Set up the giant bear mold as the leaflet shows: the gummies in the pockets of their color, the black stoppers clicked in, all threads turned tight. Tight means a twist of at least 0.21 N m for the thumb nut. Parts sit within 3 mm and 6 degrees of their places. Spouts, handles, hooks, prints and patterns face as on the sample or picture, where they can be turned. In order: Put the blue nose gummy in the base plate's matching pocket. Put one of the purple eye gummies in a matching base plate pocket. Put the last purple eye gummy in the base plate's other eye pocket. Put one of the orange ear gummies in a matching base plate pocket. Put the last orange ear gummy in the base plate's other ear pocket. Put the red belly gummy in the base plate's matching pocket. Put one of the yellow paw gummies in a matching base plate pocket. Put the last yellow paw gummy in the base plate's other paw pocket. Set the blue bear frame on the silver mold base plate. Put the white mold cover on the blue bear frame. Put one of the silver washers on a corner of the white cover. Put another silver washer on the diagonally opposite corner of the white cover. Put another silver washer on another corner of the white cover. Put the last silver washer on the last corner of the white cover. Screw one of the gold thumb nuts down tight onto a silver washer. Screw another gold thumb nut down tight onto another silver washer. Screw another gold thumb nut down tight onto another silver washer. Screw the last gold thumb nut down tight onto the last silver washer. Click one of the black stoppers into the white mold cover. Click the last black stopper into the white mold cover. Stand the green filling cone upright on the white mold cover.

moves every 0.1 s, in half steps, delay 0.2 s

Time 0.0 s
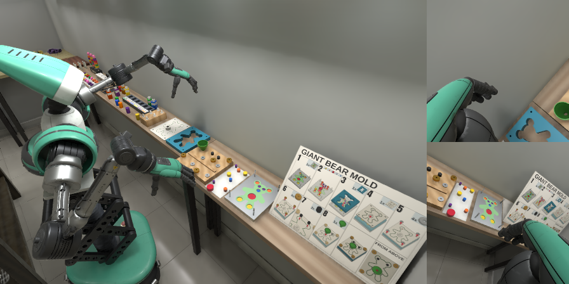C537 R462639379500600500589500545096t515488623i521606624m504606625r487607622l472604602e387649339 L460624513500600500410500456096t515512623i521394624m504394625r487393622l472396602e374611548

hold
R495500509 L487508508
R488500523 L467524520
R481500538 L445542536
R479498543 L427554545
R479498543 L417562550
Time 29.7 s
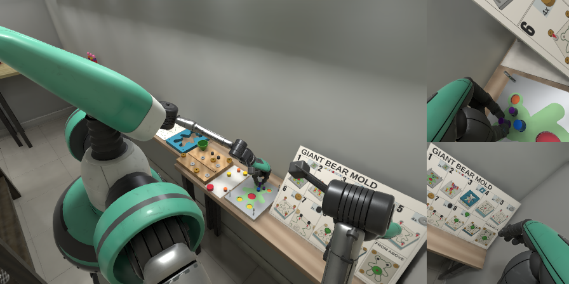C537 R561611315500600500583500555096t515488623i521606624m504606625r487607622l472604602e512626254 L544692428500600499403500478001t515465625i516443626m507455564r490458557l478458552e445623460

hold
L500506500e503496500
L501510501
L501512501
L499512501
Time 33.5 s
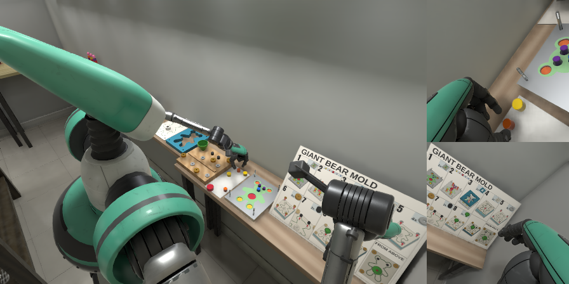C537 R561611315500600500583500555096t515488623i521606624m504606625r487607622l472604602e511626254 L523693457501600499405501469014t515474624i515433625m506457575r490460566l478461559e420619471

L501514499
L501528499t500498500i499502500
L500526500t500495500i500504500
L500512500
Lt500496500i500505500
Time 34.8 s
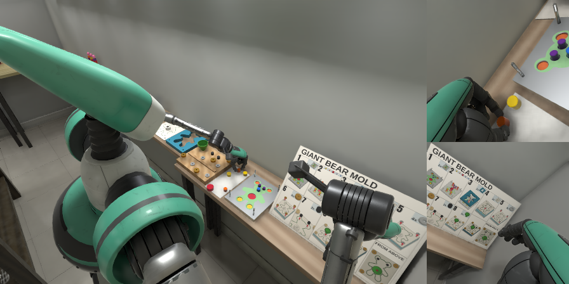C537 R561611315500600500583500555096t515488623i521606624m504606625r487607622l472604602e511626254 L523697456501600499405501469004t515468624i516440625m506457573r490460564l479461558e421621470

L507446493500496500500m500500497r500500497l500500498e505474506
L524426473500492500500m500500497l500500498
L544424450501488501500t500493498m500500497r500500497l500499498
L564442427499484501500
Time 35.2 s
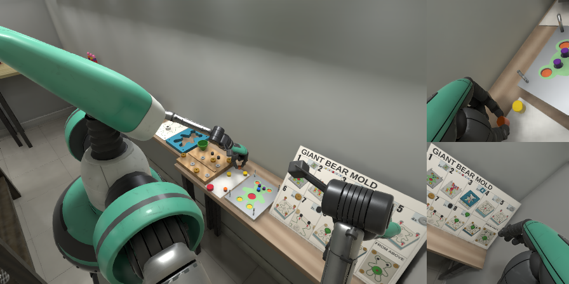C537 R561611315500600500583500555096t515488623i521606624m504606625r487607622l472604602e512626254 L526687453501600499406501465004t515467624i515440626m507457569r490460561l479461555e422617471

L574466415500484500500m500500497r500499498l500499498
L579490411500484500500e600512456
L579502411500486500500e604512445
L574520415500486500500m500499498r499499499l500499499e596518436
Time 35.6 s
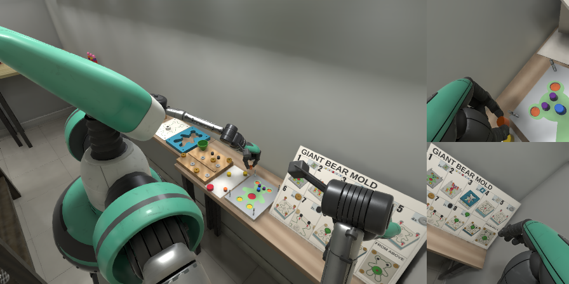C537 R561611315500600500583500555096t515488623i521606624m504606625r487607622l472604602e512626254 L539681439500600499410500456004t515467624i516440626m507457566r490459559l479460553e439618465

L565536423500486500500e583526431
L544554447501488499500e557530441
L524558473501490499500
L509540492
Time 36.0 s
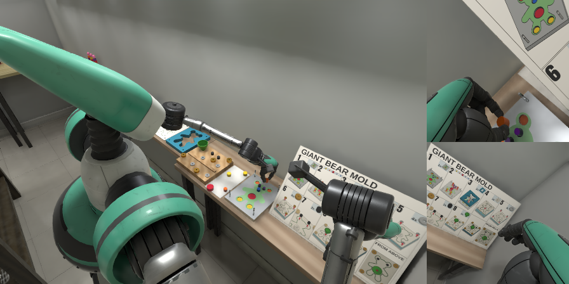C537 R561611315500600500583500555096t515488623i521606624m504606625r487607622l472604602e511626254 L552687423500600499415499448004t515467624i516440626m507455564r490458558l478459552e456622452

hold
hold
hold
hold
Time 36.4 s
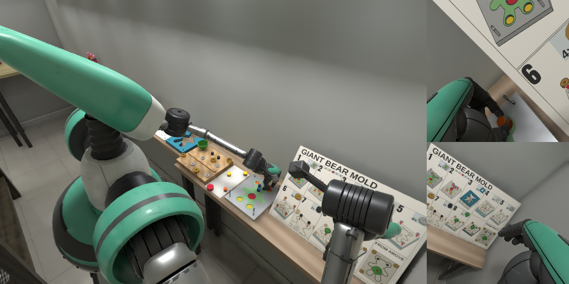C537 R561611315500600500583500555096t515488623i521606624m504606625r487607622l472604602e511626254 L553692423501600499416500446004t515467624i516440626m507455564r490458558l478459552e458625449

L500506500
L501512499
L501514499
L500512500
hold
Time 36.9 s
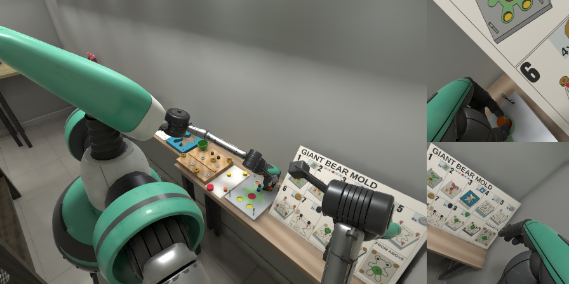C537 R561611315500600500583500555096t515488623i521606624m504606625r487607622l472604602e511626254 L553694422500600499416500446004t515467624i516440626m507455564r490458558l478459552e458626449

hold
hold
hold
Lt501496499i501504499
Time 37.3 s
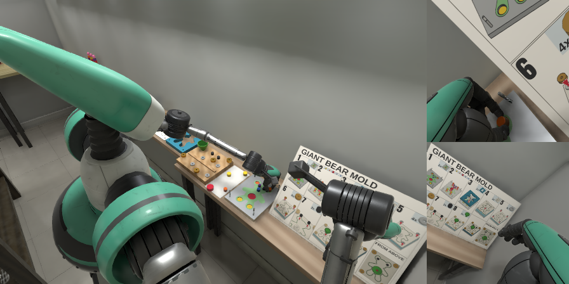C537 R561611315500600500583500555096t515488623i521606624m504606625r487607622l472604602e511626254 L553695422501600499416500446006t515468625i516439627m507456564r490458558l478459552e458626448

L500500500t500499500i500500501
Lt500501500i500499500
Lt500502500i500498500
Lt500502500i500498499
Lt500503500i499497500
Lt500504500i499495500
Lt500502500i499495500
Li499495500
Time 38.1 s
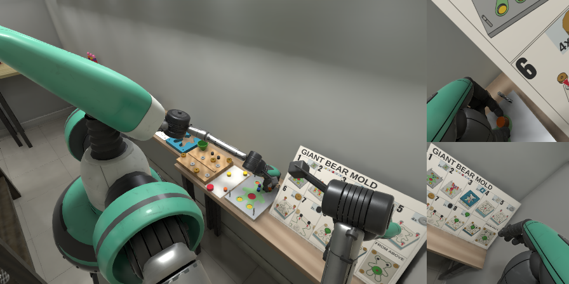C537 R561611315500600500583500555096t515488623i521606624m504606625r487607622l472604602e511626254 L553695422501600499416500446010t515472625i515437626m507456564r490458558l478459552e458626448

Li499498500
L500488500i500501500
L497466500500504500500i500501500
L480456502500512500500t500502500i500498500m500499503r500500502l501502502
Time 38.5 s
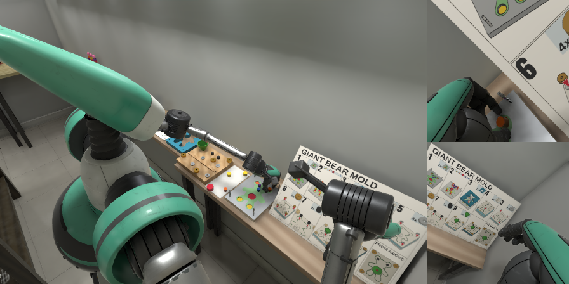C537 R561611315500600500583500555096t515488623i521606624m504606625r487607622l472604602e511626254 L553694422500600499416500446013t515473625i515433626m507456564r490458558l478459552e458626449

L453462504500524500500i500498500m500500504l500501504
L426478507500532500500r500501506e435478563
L412488509499534501500m500503505l500500503
L405498510499534501500m500502505r500501505
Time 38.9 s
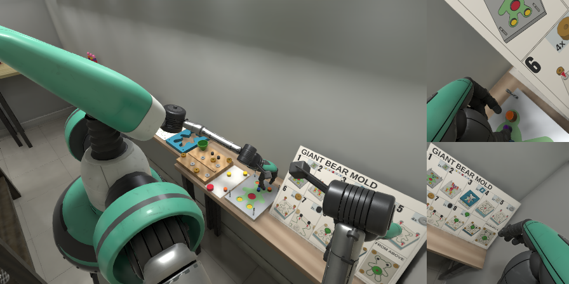C537 R561611315500600500583500555096t515488623i521606624m504606625r487607622l472604602e511626254 L545687423501600500409501458015t515474625i515431626m507456568r490459561l478460556e450622457

L406500509499534501500r500500502l500500502
L405502507499534501500r500500502
L403502506499534501500m500499502l501500501
L405504507500536500500e412476527
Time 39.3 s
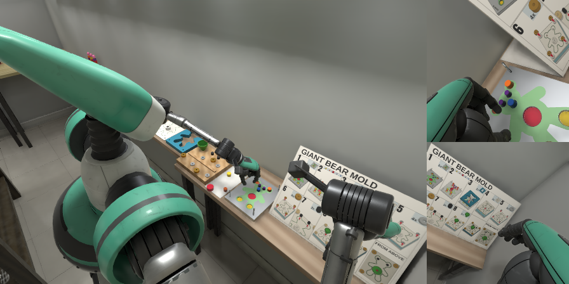C537 R561611315500600500583500555096t515488623i521606624m504606625r487607622l472604602e512626254 L526687425501600499402501480014t515474625i515431626m507458572r490459565l478460558e432619468

L410510508501536501500l501501501
L429520507500532503500m499499501
L453534504499526501500
L476534503499518501500
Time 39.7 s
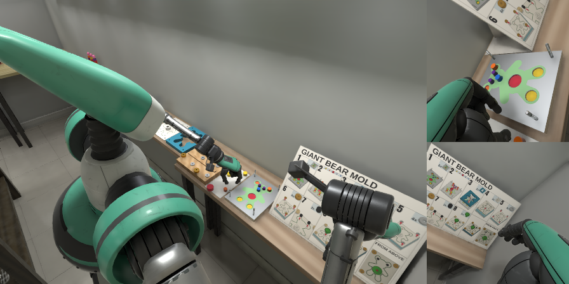C537 R561611315500600500583500555096t515488623i521606624m504606625r487607622l472604602e512626254 L508689426500600500400500506015t515474625i515431626m506457574r490459566l479461559e415615472

L490520501
hold
L500500500
hold
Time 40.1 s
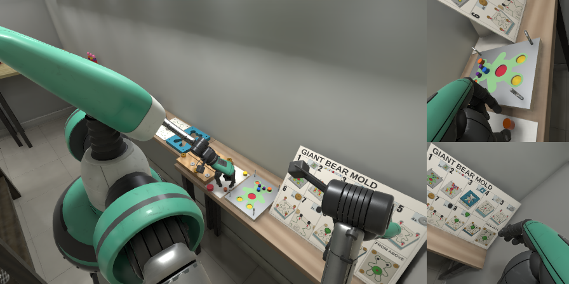C537 R561611315500600500583500555096t515488623i521606624m504606625r487607622l472604602e512626254 L506693427500600499401500512015t515474625i515431626m506456574r490459566l479461559e413616472

L500502500
L500514500
L500528500t500497500i500505500
L500524500t500494500i500507500
L500512500i500507500
Lt500495500i501508500
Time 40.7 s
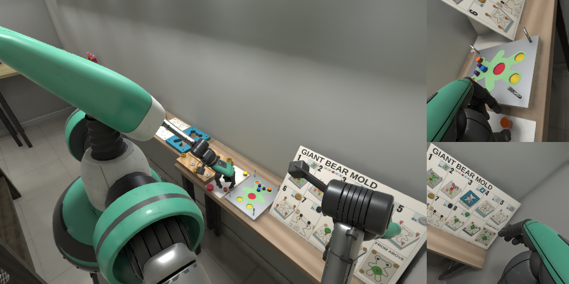C537 R561611315500600500583500555096t515488623i521606624m504606625r487607622l472604602e512626254 L506697427500600499401500512013t515473625i515433626m506456574r490459566l479461559e414618472

Lt500495500i501507500
Lt500499500i500503499
Lt501495498i501506497m500500499r500500499
Lt501492497i501509496m500500497r500500497l500500497
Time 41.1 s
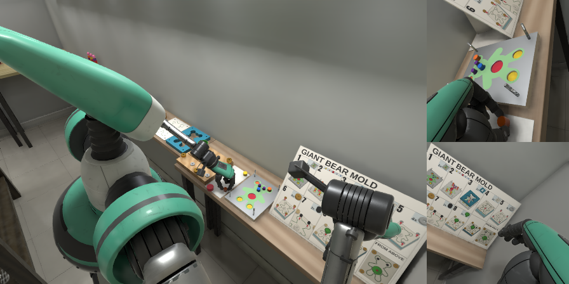C537 R561611315500600500583500555096t515488623i521606624m504606625r487607622l472604602e512626254 L506697427500600499401500512005t515469625i515440627m506456574r490459566l479461559e414618472

Ll501500497
L500500500t501491498i501507498m500500497r500500497
L500496500t501492498m500500497r500500497l501499498
L503478500500504500500m500500497l500500498
